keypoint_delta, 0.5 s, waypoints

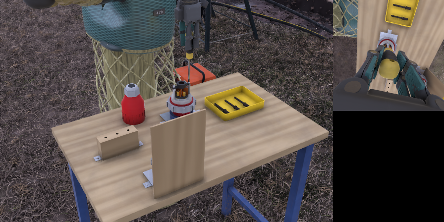R 70 595 1368, 2 100 1, 40 0 -91, 31. Base. Camera 913, -1 54 84, 100 2 0

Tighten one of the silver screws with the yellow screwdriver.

R499503500544501485455501511 B500500500
